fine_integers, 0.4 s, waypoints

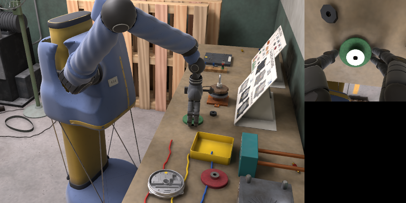R 611 -40 26, 0 0 -100, 33 -95 0, 97, tips 0 -61 177, 15 58 178, -15 59 178. Base. Camera 1079 -1311 820, -42 77 -47, 88 48 -1
61150,-4043,2601,-30980,-5181,60,9660,0,-6069,17651,1517,5819,17798,-1517,5864,17790,0,0,0

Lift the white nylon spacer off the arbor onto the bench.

61240,-2357,9632,-30481,-5877,-2459,10722,0,-6568,17651,1517,6419,17798,-1517,6464,17790,-7,-5,0
